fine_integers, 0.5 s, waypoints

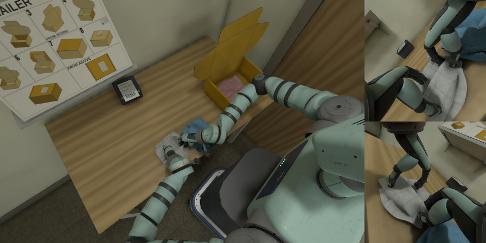R 410 43 20, 4 22 -97, 93 35 12, 2, tips 14 34 103, 17 49 104, 3 47 104. L 414 123 28, 1 -1 -100, -96 27 -1, 61, tips 13 -2 105, 18 -76 105, 3 -76 105. Base. Camera 245 272 897, 27 -33 -91, -73 -68 3
40967,4349,2032,-17061,-25065,-3149,175,1394,3366,10255,1713,4863,10443,311,4738,10427,41436,12342,2782,-18958,24977,-180,6138,1272,-242,10456,1790,-7632,10544,316,-7647,10540,0,0,0

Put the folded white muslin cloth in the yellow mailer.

40967,4349,2032,-17060,-25076,-3154,0,1455,4401,9836,1673,4125,10190,331,4411,10287,41436,12342,1582,-18951,24981,-203,6202,1276,-172,10425,1787,-7615,10569,316,-7715,10540,0,-2,2
